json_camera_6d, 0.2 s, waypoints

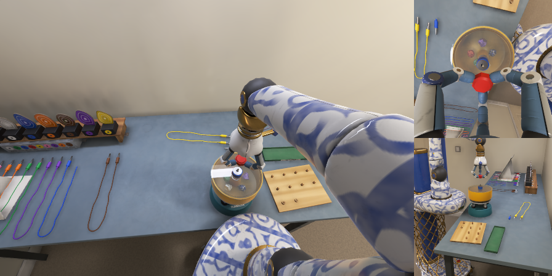R 104 74 544, 0 62 79, -17 77 -61, 30, tips 0 -24 132, 19 10 132, -20 11 132. Base. Head 19 52. Camera 754, 0 -61 -79
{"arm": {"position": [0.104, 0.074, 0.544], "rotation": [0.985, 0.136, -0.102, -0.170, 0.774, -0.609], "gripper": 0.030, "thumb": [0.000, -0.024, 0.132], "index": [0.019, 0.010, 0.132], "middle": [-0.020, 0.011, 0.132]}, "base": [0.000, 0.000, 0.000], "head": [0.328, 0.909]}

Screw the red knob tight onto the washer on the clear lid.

{"arm": {"position": [0.104, 0.077, 0.547], "rotation": [0.985, 0.137, -0.103, -0.171, 0.774, -0.609], "gripper": 0.015, "thumb": [0.000, -0.018, 0.129], "index": [0.011, 0.005, 0.128], "middle": [-0.012, 0.007, 0.128]}, "base": [0.000, 0.000, 0.000], "head": [0.327, 0.909]}
